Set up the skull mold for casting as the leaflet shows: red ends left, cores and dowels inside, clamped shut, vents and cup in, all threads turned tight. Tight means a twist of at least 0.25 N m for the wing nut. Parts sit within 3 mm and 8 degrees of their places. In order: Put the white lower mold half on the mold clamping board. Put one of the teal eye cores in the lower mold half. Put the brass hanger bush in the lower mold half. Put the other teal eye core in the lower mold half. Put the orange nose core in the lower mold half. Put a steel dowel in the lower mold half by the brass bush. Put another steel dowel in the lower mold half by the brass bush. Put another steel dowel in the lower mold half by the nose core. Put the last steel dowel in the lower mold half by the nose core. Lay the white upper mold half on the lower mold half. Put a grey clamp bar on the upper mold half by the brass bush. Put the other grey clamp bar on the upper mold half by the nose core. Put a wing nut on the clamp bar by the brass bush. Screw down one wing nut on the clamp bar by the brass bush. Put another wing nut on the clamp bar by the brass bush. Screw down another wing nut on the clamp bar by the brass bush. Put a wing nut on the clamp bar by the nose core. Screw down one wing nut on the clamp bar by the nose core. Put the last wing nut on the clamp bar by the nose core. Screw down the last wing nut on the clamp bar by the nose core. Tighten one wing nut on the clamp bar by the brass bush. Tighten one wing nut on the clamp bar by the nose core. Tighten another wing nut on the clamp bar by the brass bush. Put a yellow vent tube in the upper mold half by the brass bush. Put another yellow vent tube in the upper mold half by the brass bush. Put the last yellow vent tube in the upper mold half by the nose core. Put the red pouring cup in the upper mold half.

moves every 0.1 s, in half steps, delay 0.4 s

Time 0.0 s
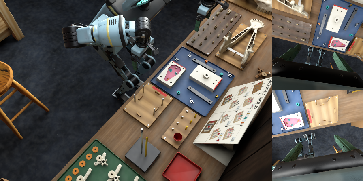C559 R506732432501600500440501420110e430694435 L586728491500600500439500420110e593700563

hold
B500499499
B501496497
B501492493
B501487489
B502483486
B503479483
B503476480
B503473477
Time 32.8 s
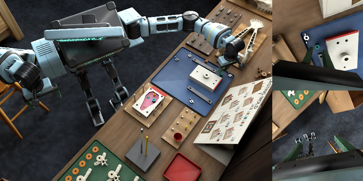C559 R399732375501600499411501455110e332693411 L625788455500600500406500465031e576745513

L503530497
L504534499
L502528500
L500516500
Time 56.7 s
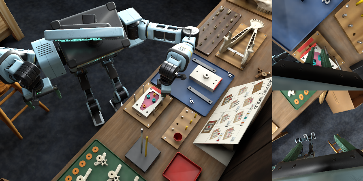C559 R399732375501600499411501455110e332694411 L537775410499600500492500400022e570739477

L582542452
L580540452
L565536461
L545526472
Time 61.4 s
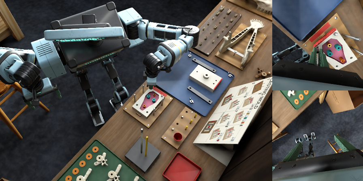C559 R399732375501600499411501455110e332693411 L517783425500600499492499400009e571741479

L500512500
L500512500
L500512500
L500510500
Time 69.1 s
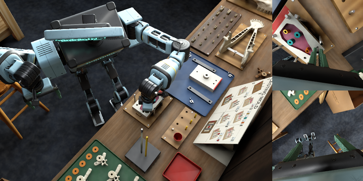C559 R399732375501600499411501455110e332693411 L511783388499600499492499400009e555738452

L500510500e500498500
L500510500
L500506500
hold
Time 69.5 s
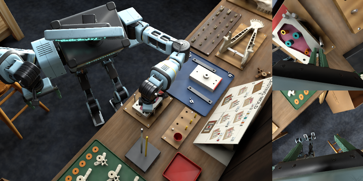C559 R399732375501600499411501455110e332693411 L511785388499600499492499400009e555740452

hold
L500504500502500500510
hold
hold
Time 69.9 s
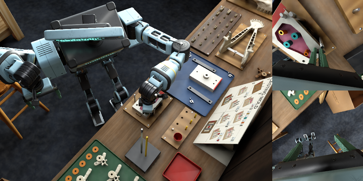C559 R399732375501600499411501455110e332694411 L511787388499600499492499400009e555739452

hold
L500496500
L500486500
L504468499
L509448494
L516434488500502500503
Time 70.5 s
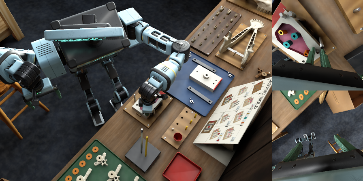C559 R399732375501600499411501455110e332694411 L511787388500600500492500400019e555739452

L525432482500506500500
L540448475500510500500
L554480464500518500500e490490492
L566512455500524498500e492502491
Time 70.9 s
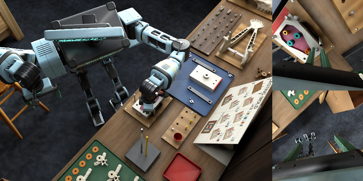C559 R399732375501600499411501455110e332694411 L513777387499600500492500400022e554735452

L575538449500528498500
L580550446500530500500
L580558446500528500500
L570550452500520498500
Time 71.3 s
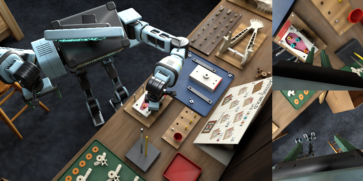C559 R399732375501600499411500455110e332693411 L522771381499600500482500402022e552733450

L552538464498512498500
L532524479498506498500
L514510491
hold
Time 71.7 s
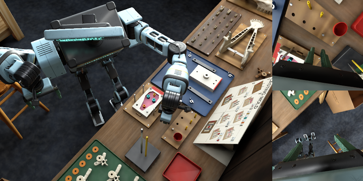C559 R399732375501600499411500455110e332693411 L540782369499600501461500408022e548739444

L500500498
hold
hold
L500518500
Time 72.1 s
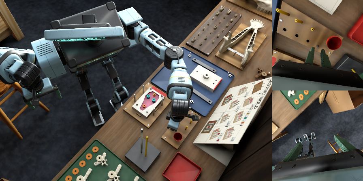C559 R399732375501600499411500455110e332693411 L544785366500600500459500409022e546741442

L500536500
L500542500
L500534500
L500522500
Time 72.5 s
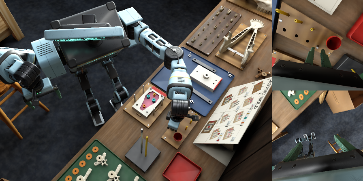C559 R399732375501600499411501455110e332693411 L544786366500600500459500409022e546741442

hold
hold
L500500500500500500478
hold
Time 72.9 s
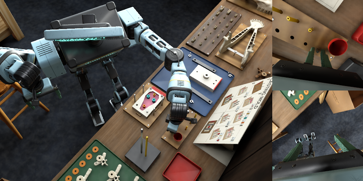C559 R399732375501600499411501455110e332693411 L544794365500600500459500409022e547745443

hold
hold
L500496500
L500482500e498484498
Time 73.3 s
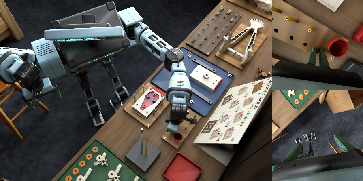C559 R399732375501600499411501455110e332693411 L544794365500600500459500409009e547745443

L497466503e498472498
L481454514e508472509
L461452529
L443444541
L432434547
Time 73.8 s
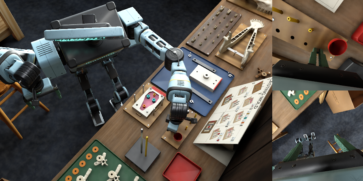C559 R399732375501600499411501455110e332693411 L543789366500600500459500409009e547742443

L427432550
L427436550
L429454550e505472513
L429476552e507482515
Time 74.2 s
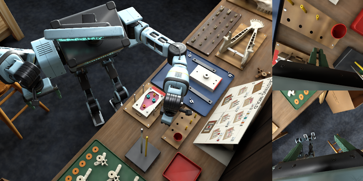C559 R399732375501600499411501455110e332693411 L533778374501600499459499409009e551737448

L427508552e508498510
L425532553e510510508
L427550552e506518501
L430552548e503520497
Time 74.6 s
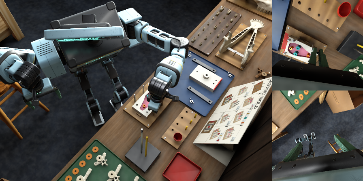C559 R399732375501600500411501455110e332694411 L518769385501600499459500409009e553732452

L445542538e502514498
L465528526e499510496
L482512512500500502500
hold
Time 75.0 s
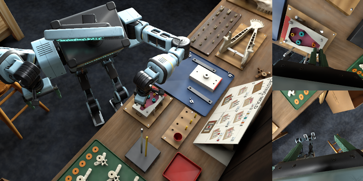C559 R399732375501600499411501455110e332693411 L501779397501600499459500409009e554734452

hold
hold
L500504500
L500508500
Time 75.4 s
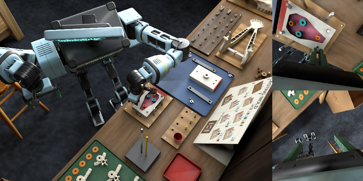C559 R399732375501600499411501455110e332694411 L498781400500600500459500409009e554736452

L500512500
L500512500
L500512500
L500510500
L500510500
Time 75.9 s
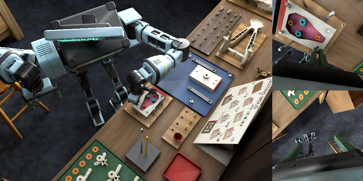C559 R399732375501600499411501455110e332693411 L498782399500600500459500409009e554737452

L500512500
L500512500
L500512500
L500512500
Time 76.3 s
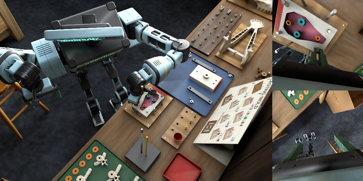C559 R399732375501600499411501455110e332693411 L498784400500600500459500409009e555738452

hold
hold
L500500500
hold
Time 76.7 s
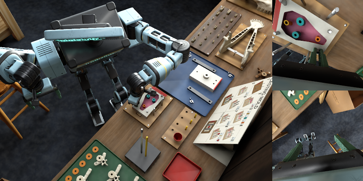C559 R399732375501600499411501455110e332693411 L498787400500600500459500409009e555739452

hold
hold
L500500500500500500510
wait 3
L500498500
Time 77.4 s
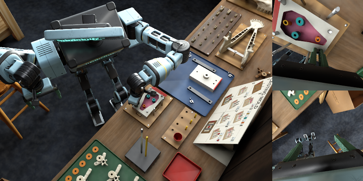C559 R399732375501600499411501455110e332694411 L498787399500600500459499409017e555739452

L500490500
L502478502
L510464506502502500500
L525456511502504500531
L550460524500512500500
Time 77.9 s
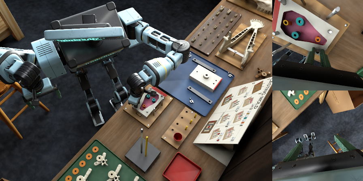C559 R399732375501600499411501455110e332694411 L498786400500600500459499409019e555739452

L575472537500524500500
L594484545500538500500
L600490548500548500500e549506584
L600496548500554500500
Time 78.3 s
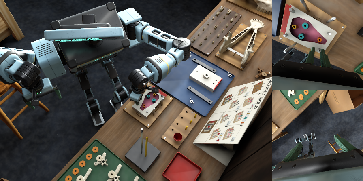C559 R398732375501600499411501455110e332694411 L505777403500600500453500412041e558736456

L600498548500560500500
L601500550502566500500
L600500548502568500500
L600498548500570500500
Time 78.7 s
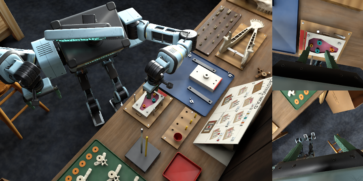C559 R399732375501600499411501455110e332693411 L524775412500600499428499430050e568738473

L601500550500572500500e514510577
L603500550500572500500e510506574
L602500548500568498500
L600502548500566498500
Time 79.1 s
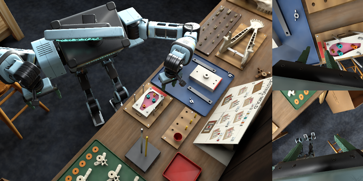C559 R399732375501600499411501455110e332693411 L546775422499600500404499473050e574742491

L600506548500564500500
L600510548502558500500
L598512548500550498500
L596514545500540498500
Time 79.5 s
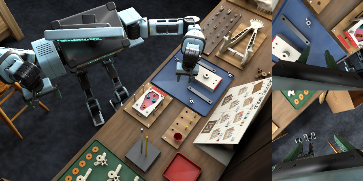C559 R399732375501600499411501455110e332694411 L568775432500600500403500524050e576745506

L589518542500530498500
L566518531500516500500
L541516520500506500500e499498513
L518508508
